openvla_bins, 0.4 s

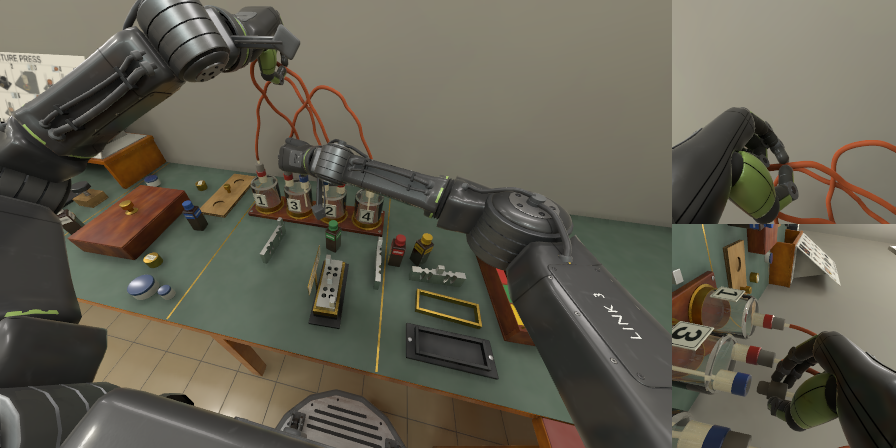R -97 -165 614, 6 -26 96, -98 -18 1, 15, tips 15 30 124, 24 59 125, 5 62 125, -10 41 57, -22 41 52. L -99 -299 430, 16 1 99, -15 99 2, 0, tips 18 -34 107, 19 -52 109, 7 -45 63, -10 -43 56, -22 -41 51. Base. Head 13 45. Camera 509, 0 -71 -71

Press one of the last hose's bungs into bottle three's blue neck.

128 128 129 128 128 128 2 128 128 128 128 128 128 128 128 128 128 128 128 128 128 128 130 131 136 128 128 128 0 128 128 128 128 128 128 128 128 128 128 128 128 128 128 128 128 128 128 128 128
